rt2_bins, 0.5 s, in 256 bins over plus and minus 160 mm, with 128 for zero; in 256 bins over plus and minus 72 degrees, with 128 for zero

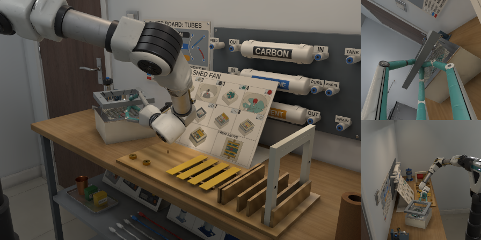R 483 -254 142, 56 83 3, -1 4 -100, 10, tips 0 -22 198, 5 5 196, -3 5 197. Base. Camera -600 -951 513, 86 39 -32, 41 -91 -1

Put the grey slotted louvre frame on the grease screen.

0 128 128 117 128 128 128 193 128 128 128 128 128 128 128 128 128 128 128 128
